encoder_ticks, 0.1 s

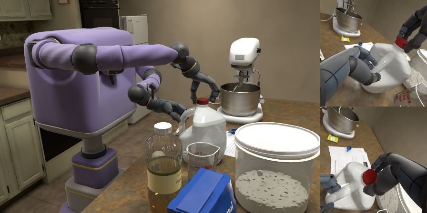R joints 93 25 -91 71 -94 53 -171, 618 -95 1154, 0 1 -100, 78 63 1, 50, tips 16 7 105, 26 73 106, 7 73 106. L joints 56 -12 -80 74 -9 -97 167, 533 -101 1071, 77 -40 -50, -38 -91 16, 20, tips 16 -23 105, 26 -59 106, 7 -59 106. Torso joints 473. Camera 890 -1024 1451, -41 85 -32, 91 42 -3
3109,2329,1009,2855,981,2646,104,50,16,7,105,26,73,106,7,73,106,2687,1914,1137,2885,1941,942,3948,20,16,-23,105,26,-59,106,7,-59,106,473

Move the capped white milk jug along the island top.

3110,2328,1009,2855,980,2647,106,48,16,10,105,26,70,106,7,70,106,2687,1914,1136,2884,1940,943,3948,5,16,-39,100,26,-46,102,7,-51,104,473
